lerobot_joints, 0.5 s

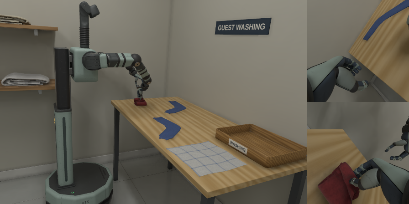R joints 97 -3 38 62 1 -33 -86, 525 80 52, -1 -1 -100, -5 100 -1, 6, tips 13 28 105, 19 47 106, 4 46 105, -11 42 103. L joints 84 55 93 90 52 17 -74, 592 273 127, 1 -1 -100, -98 21 -1, 33, tips 13 -17 104, 18 -62 105, 3 -62 105, -10 -62 102. Torso joints 760. Base. Camera -226 -1725 548, 42 87 -26, 90 -42 6
{"right_j1.pos": 97.0, "right_j2.pos": -3.3, "right_j3.pos": 38.4, "right_j4.pos": 62.4, "right_j5.pos": 1.3, "right_j6.pos": -33.2, "right_j7.pos": -85.7, "right_grip.pos": 7, "right_thumb_x.pos": 13.4, "right_thumb_y.pos": 27.8, "right_thumb_z.pos": 104.8, "right_index_x.pos": 19.1, "right_index_y.pos": 46.8, "right_index_z.pos": 106.3, "right_middle_x.pos": 4.3, "right_middle_y.pos": 45.6, "right_middle_z.pos": 105.3, "right_ring_x.pos": -10.8, "right_ring_y.pos": 41.9, "right_ring_z.pos": 103.3, "left_j1.pos": 83.8, "left_j2.pos": 54.5, "left_j3.pos": 93.1, "left_j4.pos": 89.7, "left_j5.pos": 51.9, "left_j6.pos": 16.6, "left_j7.pos": -73.5, "left_grip.pos": 40, "left_thumb_x.pos": 12.7, "left_thumb_y.pos": -16.6, "left_thumb_z.pos": 104.5, "left_index_x.pos": 17.6, "left_index_y.pos": -61.7, "left_index_z.pos": 105.2, "left_middle_x.pos": 3.3, "left_middle_y.pos": -62.0, "left_middle_z.pos": 105.1, "left_ring_x.pos": -10.4, "left_ring_y.pos": -61.8, "left_ring_z.pos": 102.4, "t1.pos": 760.0, "forward.pos": 0.0, "left.pos": 0.0, "turn_left.pos": 0.0}

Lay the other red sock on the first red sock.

{"right_j1.pos": 94.9, "right_j2.pos": -5.0, "right_j3.pos": 37.8, "right_j4.pos": 59.4, "right_j5.pos": 1.0, "right_j6.pos": -33.3, "right_j7.pos": -86.2, "right_grip.pos": 0, "right_thumb_x.pos": 15.7, "right_thumb_y.pos": 53.0, "right_thumb_z.pos": 94.7, "right_index_x.pos": 16.1, "right_index_y.pos": 30.3, "right_index_z.pos": 99.2, "right_middle_x.pos": 4.3, "right_middle_y.pos": 37.6, "right_middle_z.pos": 102.3, "right_ring_x.pos": -10.8, "right_ring_y.pos": 37.9, "right_ring_z.pos": 102.3, "left_j1.pos": 83.7, "left_j2.pos": 54.4, "left_j3.pos": 93.1, "left_j4.pos": 89.5, "left_j5.pos": 51.8, "left_j6.pos": 16.5, "left_j7.pos": -73.6, "left_grip.pos": 41, "left_thumb_x.pos": 12.6, "left_thumb_y.pos": -16.7, "left_thumb_z.pos": 104.1, "left_index_x.pos": 17.6, "left_index_y.pos": -62.0, "left_index_z.pos": 104.5, "left_middle_x.pos": 2.6, "left_middle_y.pos": -61.9, "left_middle_z.pos": 104.9, "left_ring_x.pos": -10.5, "left_ring_y.pos": -62.0, "left_ring_z.pos": 102.4, "t1.pos": 760.0, "forward.pos": 0.0, "left.pos": 0.1, "turn_left.pos": 0.0}
